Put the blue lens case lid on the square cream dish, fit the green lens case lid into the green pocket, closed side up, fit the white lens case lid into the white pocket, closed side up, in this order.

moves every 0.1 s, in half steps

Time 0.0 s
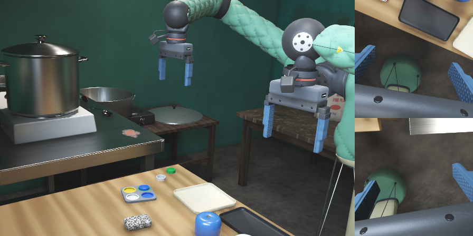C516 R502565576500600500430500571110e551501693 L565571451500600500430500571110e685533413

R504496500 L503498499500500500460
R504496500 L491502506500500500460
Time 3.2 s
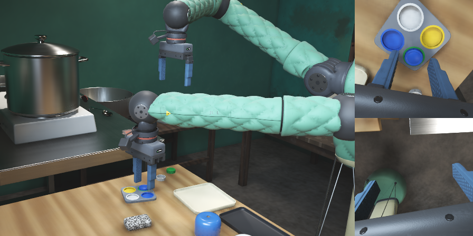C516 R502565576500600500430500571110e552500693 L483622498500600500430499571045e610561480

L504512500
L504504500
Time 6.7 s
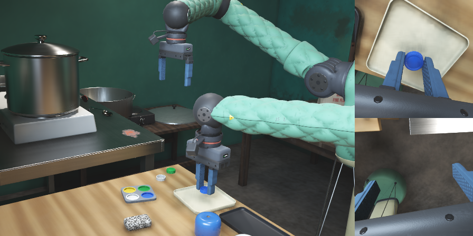C516 R502565576500600500430500571110e551501693 L524618487500600500430500571027e641555437

hold
L503510499
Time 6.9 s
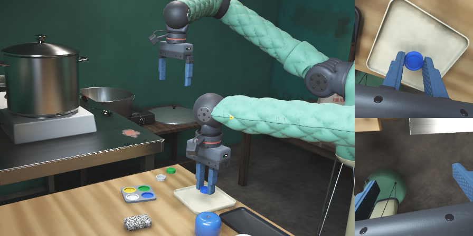C516 R502565576500600500430500571110e552501693 L524619487500600500430500571027e641555437

L503520499
L502518501
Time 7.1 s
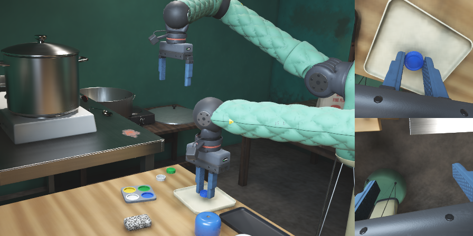C516 R502565576500600500430500571110e551501693 L524622487500600501430500571027e641557437

L502510501
L504506500
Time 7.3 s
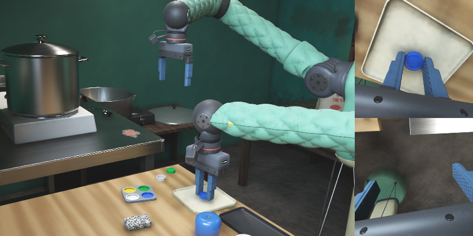C516 R502565576500600500430500571110e551501693 L524623487500600501430500571027e641558437

L504504500499500502510
hold
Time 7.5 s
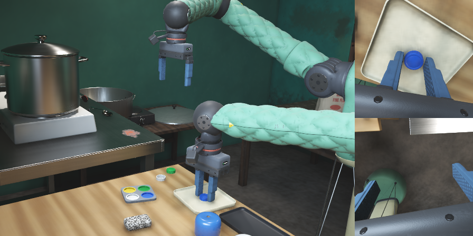C516 R502565576500600500430500571110e551501693 L524624487499600500430500571037e641558437

L503498499
hold
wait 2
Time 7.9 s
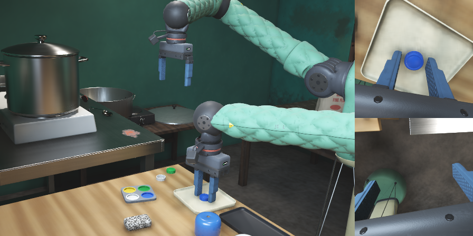C516 R502565576500600500430500571110e551501693 L524624487499600500430500571037e641558437

L503486499500500500507
L502472504
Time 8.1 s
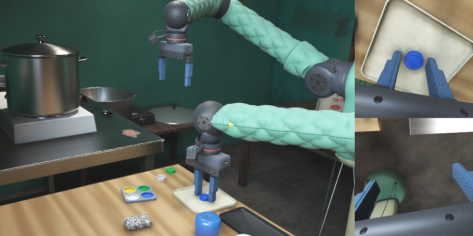C516 R502565576500600500430500571110e551501693 L524623487499600500430500571037e641558437

L496454514
L488442530e472474530
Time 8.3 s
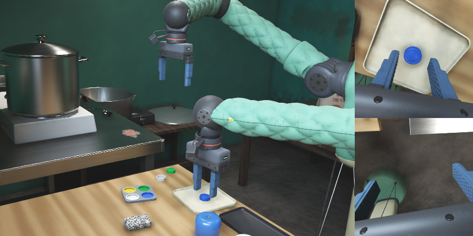C516 R502565576500600500430500571110e552501693 L523619488500600500430500571044e641556438

L474448557e449476551
L461466582e437492567
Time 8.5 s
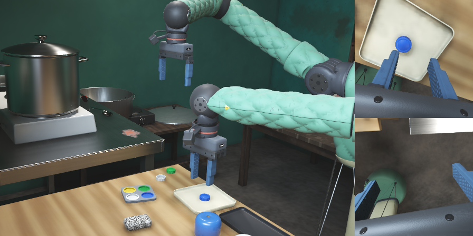C516 R502565576500600500430500571110e552501693 L521613494499600500430500571044e637552442

L454482592e430502577
L453492593e433508581
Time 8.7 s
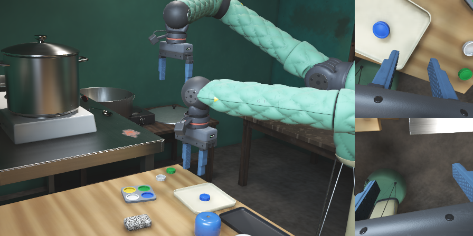C516 R502565576500600500430500571110e551501693 L515611504500600500430500571044e630551449

L455496594e432514585
L457500591e436516587
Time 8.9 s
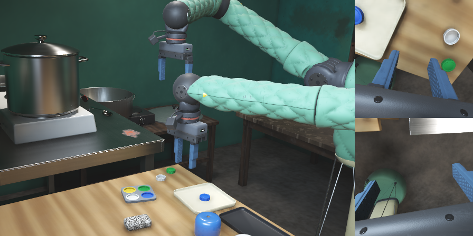C516 R502565576500600500430500571110e551500693 L510611514500600500430500571044e624551457

L462504583e443518583
L469510568e450518575
